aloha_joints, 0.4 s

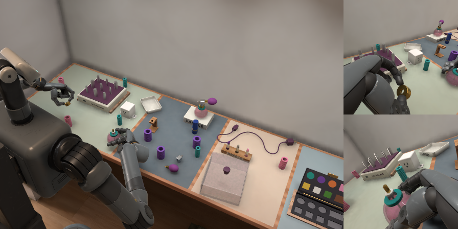R joints 6 39 -43 114 66 -25 37, 450 24 32, -22 86 -46, 97 24 -1, 77, tips 17 2 126, 28 94 127, 6 98 125, -13 40 64. L joints -31 64 17 133 88 -48 19, 420 287 140, -7 -58 -81, -99 12 0, 10, tips 17 -27 108, 25 -62 109, 6 -45 64, -14 -43 56. Torso joints 666. Base. Camera -326 -801 1230, 61 40 -68, 56 -83 3
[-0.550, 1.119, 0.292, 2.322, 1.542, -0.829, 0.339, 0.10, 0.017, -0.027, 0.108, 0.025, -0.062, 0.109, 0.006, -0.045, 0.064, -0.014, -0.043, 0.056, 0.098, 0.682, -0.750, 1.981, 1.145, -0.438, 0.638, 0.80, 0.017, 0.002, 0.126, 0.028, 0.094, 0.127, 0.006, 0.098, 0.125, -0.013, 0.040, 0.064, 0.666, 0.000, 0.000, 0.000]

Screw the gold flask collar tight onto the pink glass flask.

[-0.550, 1.118, 0.292, 2.322, 1.543, -0.830, 0.338, 0.00, 0.019, -0.038, 0.103, 0.024, -0.050, 0.103, 0.006, -0.045, 0.063, -0.014, -0.043, 0.056, 0.098, 0.683, -0.750, 1.980, 1.145, -0.437, 0.636, 0.88, 0.017, -0.003, 0.124, 0.028, 0.098, 0.125, 0.006, 0.095, 0.124, -0.013, 0.040, 0.067, 0.666, 0.000, 0.000, 0.000]
